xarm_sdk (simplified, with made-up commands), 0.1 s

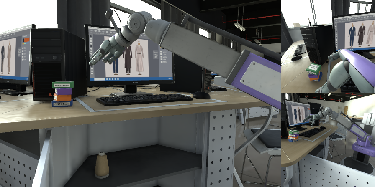R 728 -414 535, 71 -4 -70, 5 -99 10, 93, tips 15 -10 122, 24 104 119, 7 105 123, -9 32 78, -18 33 70. Camera 665 366 498, -15 -98 -11, -99 15 1
arm.set_servo_cartesian([727.7, -414.4, 534.7, 171.5, -45.0, 8.6])
arm.set_gripper_position(850)
arm.move_thumb(14.9, -10.4, 122.1)
arm.move_index(24.1, 103.6, 119.1)
arm.move_middle(6.6, 105.1, 122.9)
arm.move_ring(-8.9, 31.8, 78.5)
arm.move_little(-18.4, 32.6, 69.8)

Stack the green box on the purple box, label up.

arm.set_servo_cartesian([720.0, -409.6, 535.9, 171.7, -44.8, 8.6])
arm.move_thumb(15.0, -10.3, 122.1)
arm.move_index(24.1, 103.8, 119.4)
arm.move_middle(6.5, 105.3, 122.9)
arm.move_ring(-9.0, 31.8, 78.1)
arm.move_little(-18.2, 32.7, 70.3)
